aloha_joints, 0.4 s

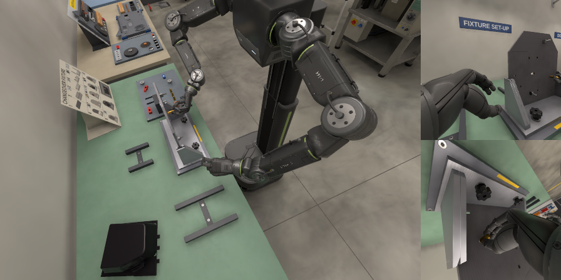R joints 72 31 -121 113 -21 -55 -14, 506 -23 1018, 100 3 -5, -5 76 -64, 4, tips 14 30 104, 21 47 106, 5 45 105, -9 36 47, -18 35 43. L joints 70 82 -121 100 56 38 53, 447 315 1031, 30 -73 -61, -89 2 -46, 30, tips 12 -18 104, 20 -61 106, 5 -61 106, -8 -34 55, -18 -33 50. Torso joints 889. Base. Camera 518 687 1701, -13 -56 -82, -92 37 -11
[1.222, 1.424, -2.105, 1.744, 0.981, 0.656, 0.925, 0.38, 0.012, -0.018, 0.104, 0.020, -0.061, 0.106, 0.005, -0.061, 0.106, -0.008, -0.034, 0.055, -0.018, -0.033, 0.050, 1.264, 0.535, -2.110, 1.964, -0.361, -0.966, -0.246, 0.04, 0.014, 0.030, 0.104, 0.021, 0.047, 0.106, 0.005, 0.045, 0.105, -0.009, 0.036, 0.047, -0.018, 0.035, 0.043, 0.889, 0.000, 0.000, 0.000]

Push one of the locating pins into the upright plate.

[1.222, 1.424, -2.105, 1.744, 0.981, 0.656, 0.924, 0.38, 0.012, -0.017, 0.104, 0.020, -0.061, 0.106, 0.005, -0.061, 0.106, -0.008, -0.034, 0.055, -0.017, -0.033, 0.050, 1.251, 0.523, -2.101, 1.953, -0.356, -0.999, -0.244, 0.00, 0.017, 0.037, 0.102, 0.019, 0.038, 0.102, 0.005, 0.045, 0.104, -0.009, 0.036, 0.047, -0.018, 0.035, 0.043, 0.889, 0.000, 0.000, 0.000]
